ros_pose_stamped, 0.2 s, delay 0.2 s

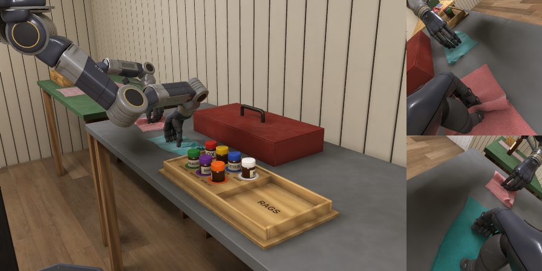R 521 -109 17, -9 1 -100, -3 100 1, 56, tips 15 12 124, 21 82 126, 4 82 125, -13 83 122, -27 85 110. L 573 206 15, -8 0 -100, 13 99 -1, 1, tips 16 -33 124, 21 -48 125, 4 -49 124, -12 -47 121, -28 -49 109. Base. Camera -86 -1291 474, 50 80 -32, 84 -54 -4
right_pose: {position: {x: 0.5211, y: -0.1094, z: 0.0171}, orientation: {x: 0.014, y: -0.999, z: -0.005, w: 0.043}}
right_gripper: {position: 0.0555}
right_thumb: {thumb_x: 0.0152, thumb_y: 0.0117, thumb_z: 0.1243}
right_index: {index_x: 0.0208, index_y: 0.0824, index_z: 0.1256}
right_middle: {middle_x: 0.0044, middle_y: 0.0820, middle_z: 0.1252}
right_ring: {ring_x: -0.0128, ring_y: 0.0829, ring_z: 0.1219}
right_little: {little_x: -0.0275, little_y: 0.0848, little_z: 0.1096}
left_pose: {position: {x: 0.5726, y: 0.2063, z: 0.0155}, orientation: {x: -0.067, y: -0.997, z: 0.004, w: 0.039}}
left_gripper: {position: 0.0005}
left_thumb: {thumb_x: 0.0161, thumb_y: -0.0332, thumb_z: 0.1239}
left_index: {index_x: 0.0210, index_y: -0.0484, index_z: 0.1250}
left_middle: {middle_x: 0.0042, middle_y: -0.0490, middle_z: 0.1241}
left_ring: {ring_x: -0.0123, ring_y: -0.0467, ring_z: 0.1212}
left_little: {little_x: -0.0276, little_y: -0.0487, little_z: 0.1091}
base: {forward: 0.0000, left: 0.0000, turn_left: 0.000}

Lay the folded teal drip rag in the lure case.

right_pose: {position: {x: 0.5210, y: -0.1092, z: 0.0150}, orientation: {x: 0.014, y: -0.999, z: -0.005, w: 0.043}}
right_gripper: {position: 0.0455}
right_thumb: {thumb_x: 0.0152, thumb_y: 0.0167, thumb_z: 0.1243}
right_index: {index_x: 0.0208, index_y: 0.0774, index_z: 0.1256}
right_middle: {middle_x: 0.0044, middle_y: 0.0770, middle_z: 0.1252}
right_ring: {ring_x: -0.0128, ring_y: 0.0779, ring_z: 0.1219}
right_little: {little_x: -0.0275, little_y: 0.0818, little_z: 0.1096}
left_pose: {position: {x: 0.5715, y: 0.2065, z: 0.0115}, orientation: {x: -0.067, y: -0.997, z: 0.005, w: 0.040}}
left_gripper: {position: 0.0000}
left_thumb: {thumb_x: 0.0168, thumb_y: -0.0501, thumb_z: 0.1183}
left_index: {index_x: 0.0202, index_y: -0.0389, index_z: 0.1209}
left_middle: {middle_x: 0.0044, middle_y: -0.0468, middle_z: 0.1234}
left_ring: {ring_x: -0.0123, ring_y: -0.0466, ring_z: 0.1212}
left_little: {little_x: -0.0275, little_y: -0.0487, little_z: 0.1091}
